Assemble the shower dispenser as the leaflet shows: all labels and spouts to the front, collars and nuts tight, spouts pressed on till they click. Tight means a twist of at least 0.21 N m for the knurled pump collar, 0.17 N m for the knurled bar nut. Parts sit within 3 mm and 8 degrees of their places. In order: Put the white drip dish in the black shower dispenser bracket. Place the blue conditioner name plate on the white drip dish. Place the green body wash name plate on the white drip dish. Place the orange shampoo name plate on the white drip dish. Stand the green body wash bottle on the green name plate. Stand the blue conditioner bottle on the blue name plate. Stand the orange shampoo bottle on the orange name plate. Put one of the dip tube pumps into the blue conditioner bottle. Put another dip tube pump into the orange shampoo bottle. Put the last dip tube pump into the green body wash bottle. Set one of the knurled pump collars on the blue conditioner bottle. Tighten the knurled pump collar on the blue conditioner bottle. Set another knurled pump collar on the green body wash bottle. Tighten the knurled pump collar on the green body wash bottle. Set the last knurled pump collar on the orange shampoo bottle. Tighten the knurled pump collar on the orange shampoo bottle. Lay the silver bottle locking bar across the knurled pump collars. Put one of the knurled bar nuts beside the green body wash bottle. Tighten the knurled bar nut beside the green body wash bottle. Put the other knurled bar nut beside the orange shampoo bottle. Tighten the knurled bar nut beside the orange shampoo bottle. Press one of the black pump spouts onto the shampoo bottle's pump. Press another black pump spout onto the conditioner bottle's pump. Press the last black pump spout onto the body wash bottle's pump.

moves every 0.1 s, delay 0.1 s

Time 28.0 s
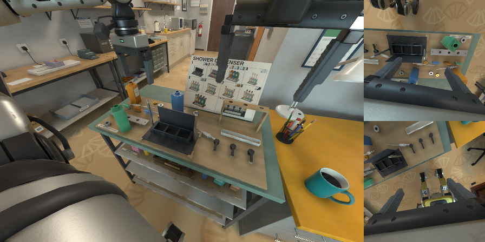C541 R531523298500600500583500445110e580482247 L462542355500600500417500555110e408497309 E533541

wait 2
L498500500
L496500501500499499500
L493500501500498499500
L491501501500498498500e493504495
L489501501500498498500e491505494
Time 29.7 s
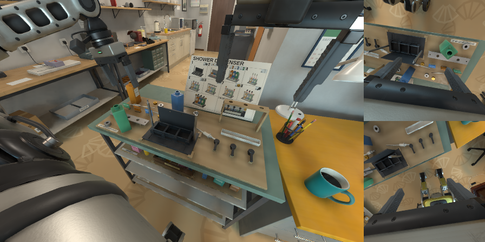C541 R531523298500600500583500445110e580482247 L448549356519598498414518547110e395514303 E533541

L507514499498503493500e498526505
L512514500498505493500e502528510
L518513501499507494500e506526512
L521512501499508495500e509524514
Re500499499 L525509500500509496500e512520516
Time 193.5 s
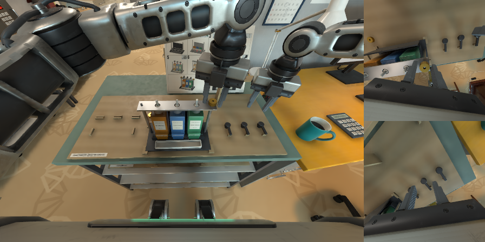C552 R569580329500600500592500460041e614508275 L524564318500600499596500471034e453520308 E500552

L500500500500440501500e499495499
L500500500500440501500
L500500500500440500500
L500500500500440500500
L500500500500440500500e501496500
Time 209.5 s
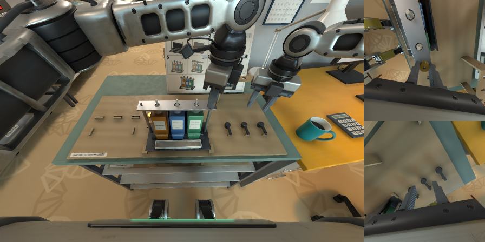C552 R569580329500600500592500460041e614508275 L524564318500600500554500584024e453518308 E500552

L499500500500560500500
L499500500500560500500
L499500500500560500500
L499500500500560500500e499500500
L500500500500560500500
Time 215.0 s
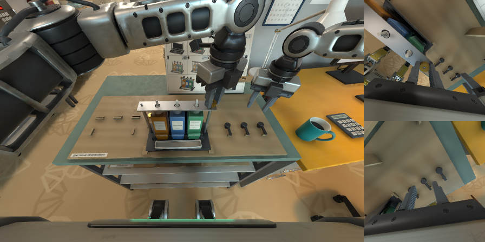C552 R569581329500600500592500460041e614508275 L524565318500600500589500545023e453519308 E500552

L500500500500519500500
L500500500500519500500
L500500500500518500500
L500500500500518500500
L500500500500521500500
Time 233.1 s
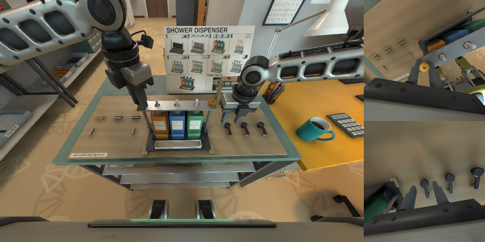C552 R548596324499600499600501501041e604513289 L470564317500600500562500422024e402524296 E500552

L500500500500510500510
L500500500500478500500
L500500500500453500500
L500500500500442500500
L500500500500440500500e499495499
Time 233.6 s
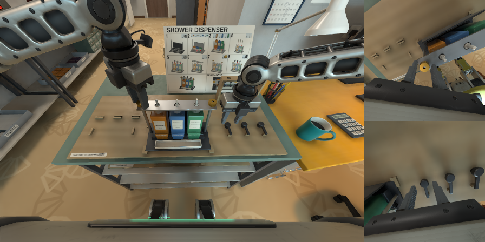C552 R548596324499600500600501501041e604513289 L470564317500600500590500456034e402524296 E500552

L500500500500440500500
L500500500500440500500
L500500500500440500500
L500500500500440500500e499495499
L500500500500440500500
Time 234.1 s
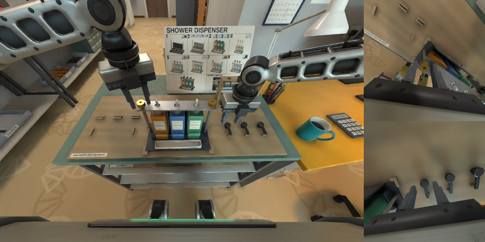C552 R548597324499600499600501501041e604513289 L470564317500600500580500560034e402522296 E500552

L500500500500440500500
L500500500500440500500e500494499
L500500500500440500500
L500500500500439500500
L500500500499439500500
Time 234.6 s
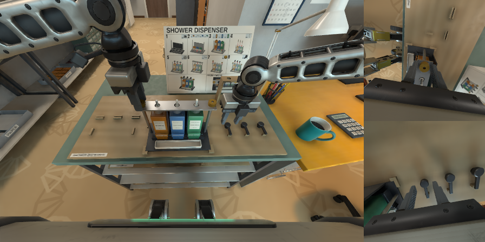C552 R548597324499600499600501501041e604513289 L469564317500600501483499598034e401520295 E500552

L500500500500440500500e500493499
L500500500500440500500
L500500500500440500500
L500500500500440500500
L500500500500440500500e501492499
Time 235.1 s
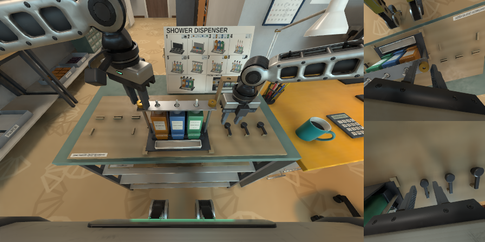C552 R548597324499600499600501501041e604513289 L469564317500600500404500529034e401517295 E500552

L500500500500440500500
L500499500500440500500
L500500500500440500500
L500500500500440500500
L500500500500440500500e499493498
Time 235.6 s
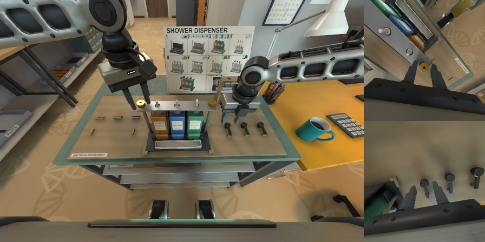C552 R548597324499600499600501501041e604513289 L469564317500600500423500436034e401515294 E500552

L500500500500440500500
L500500500500444500500
L500500500500464500500
hold
hold
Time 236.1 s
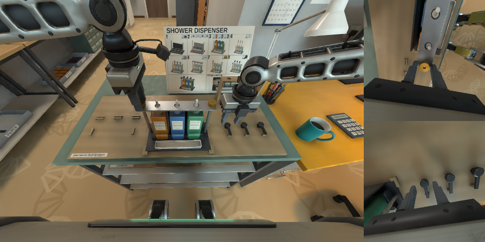C552 R548597324499600499600501501041e604513289 L469564317500600500499500400034e401512294 E500552

hold
L500500500500525500479
L500500500500549500500e499502500
L500500500500559500500
L500500500500560500500
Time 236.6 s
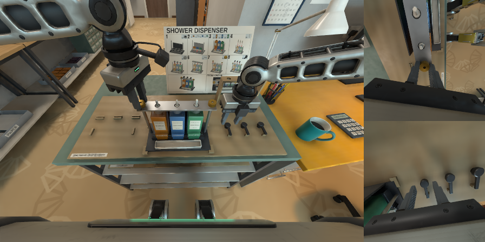C552 R548597324499600499600501501041e604513289 L469564317500600500446500416024e401513294 E500552

L500500499500560500500
L500500499500560500500e500505501
L500500499499560500500
L500500499499560500500
L500500499499560500500e500505501
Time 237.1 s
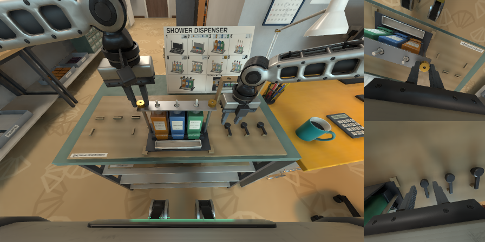C552 R548597324499600499600501501041e604513289 L470564318500600500400500509024e402517295 E500552

L499500499500561500500
L499500499500561500500
L499500499499560500500e501503501
L499500499499560500500
L499500499500560500500
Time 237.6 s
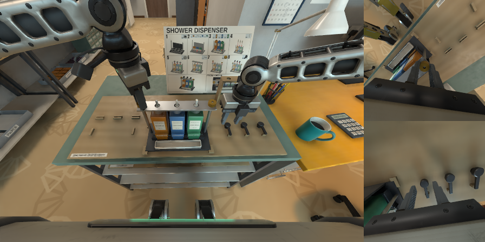C552 R548597324499600500600501501041e604513289 L470564317500600500464500593024e402519295 E500552

L499500500500560500500
L499500500500560500500e500501500
L499500500500560500500
L499500500500560500500
L499500500500560500500
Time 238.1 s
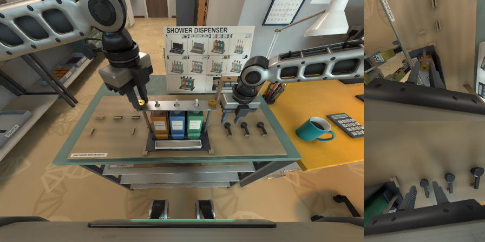C552 R548597324499600499600501501041e604513289 L470564317500600500558500581024e402521296 E500552

L499500500500560500500
L499500500500560500500e500501500
L499500501500560500500
L499500501500560500500
L499500501500560500500
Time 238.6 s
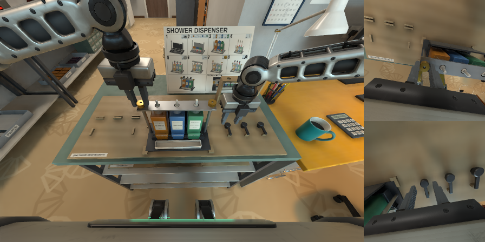C552 R548597324499600500600501501041e604513289 L470564317500600500597500474024e402524296 E500552

L500500501500560500500
L500500500500556500500e500500500
L500500500500536500500
L500500500500510500510
L500500500500478500500
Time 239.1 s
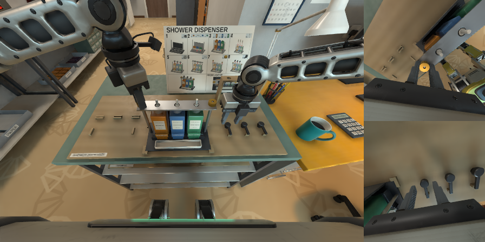C552 R548596324499600499600501501041e604513289 L469564317499600500553500415024e402524296 E500552

L500500500500453500500
L500500500500442500500
L500500500500440500500
L500500500500440500500e499495499
L500500500500440500500
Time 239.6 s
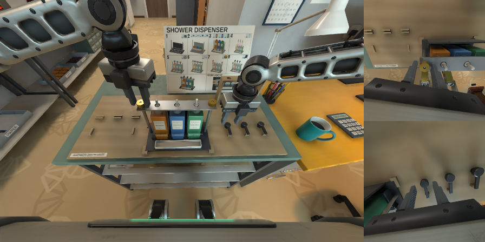C552 R548596324499600499600501501041e604513289 L469564317500600500600500498034e402523296 E500552

L500500500501440500500
L500500500500440500500
L500500500500440500500e499495499
L500500500500440500500
L500500500500440500500
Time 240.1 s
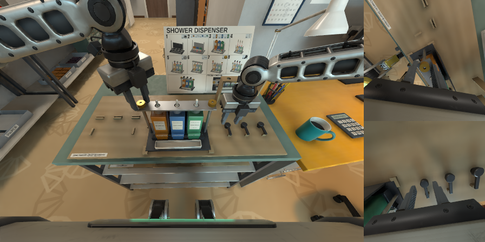C552 R548597324499600500600501501041e604513289 L469564317500600500547500588034e402521295 E500552

L500500500500440500500e500493499
L500500500500440500500
L500500500500440500500
L500500500500440500500
L500500500499440500500
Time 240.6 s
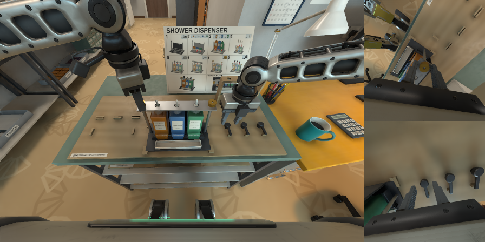C552 R548597324499600499600501501041e604513289 L469564317500600501442499582034e401519295 E500552

L500500500499440500500e500493499
L500500500500440500500
L500500500501440500500
L500500500500440500500
L500500500500440500500e501493499
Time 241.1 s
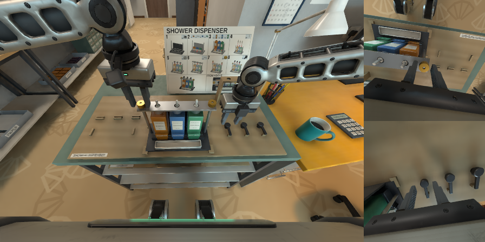C552 R548597324499600500600501501041e604513289 L469565317500600500401500486034e401517295 E500552

L500500500500440500500
L500500500500440500500
L500500500500440500500
L500500500500440500500e500492498
L500500500500444500500
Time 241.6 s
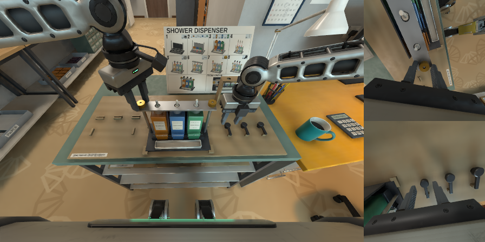C552 R548597324499600499600501501041e604513289 L469564317500600500468500405034e401513294 E500552

L500499500500464500500
L500500500500486500500
hold
hold
L500500500500525500479
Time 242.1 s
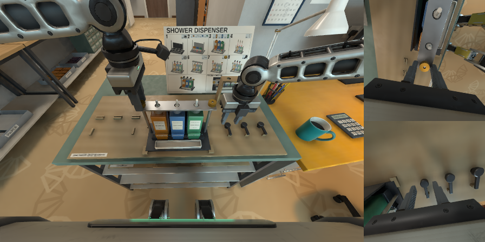C552 R548597324499600499600501501041e604513289 L469564317500600500500500400034e401512294 E500552

L500500500500549500500
L500500500500559500500
L500500500500560500500e500504501
L500500499500561500500
L500500499500560500500
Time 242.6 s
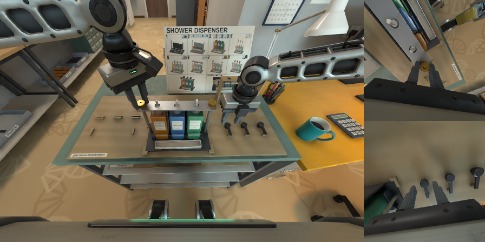C552 R548597324499600500600501501041e604513289 L469565318500600501415500447024e401515294 E500552

L500500499499560500500
L500500499499560500500e501503501
L500500499499560500500
L499500499500560500500
L499500499500561500500
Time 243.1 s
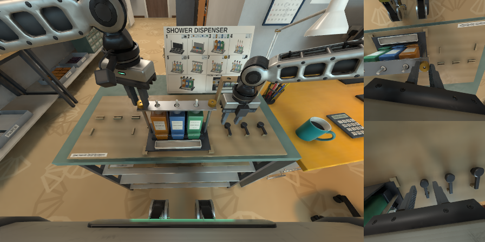C552 R548597324499600499600501501041e604513289 L470564317500600500414500551024e401518295 E500552

L499500499500561500500e499504500
L499500499500560500500
L499500499500560501500
L499500500500560501500e501502501
L499500500500560500500
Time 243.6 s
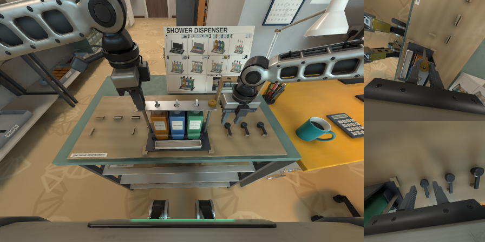C552 R548597324499600499600501501041e604513289 L470564317500600501496499600024e402520295 E500552

L499500500500560500500
L499500500500560500500
L499500500500560501500
L499500500500560501500e501502501
L499500500500560500500
